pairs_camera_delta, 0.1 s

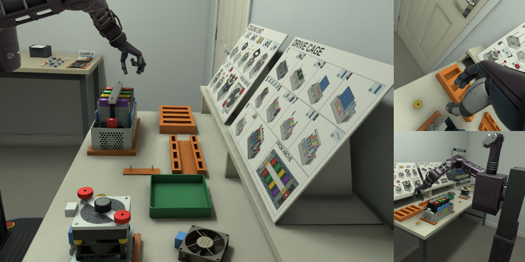R -244 -226 1253, -5 93 37, 90 -12 43, 36, tips 13 15 105, 20 63 106, 6 64 106, -8 34 56, -18 33 50. Base. Camera 458, 6 -93 -37

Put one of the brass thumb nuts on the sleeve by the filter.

position x=+1 y=+0 z=+1 grip=-1 thumb thumb_x=+1 thumb_y=+0 thumb_z=+0 index index_x=+0 index_y=+1 index_z=+0 middle middle_x=+0 middle_y=+0 middle_z=+0 ring ring_x=+0 ring_y=+0 ring_z=+0 little little_x=-1 little_y=+1 little_z=-1 | base forward=-7 left=+24 turn_left=+0.1
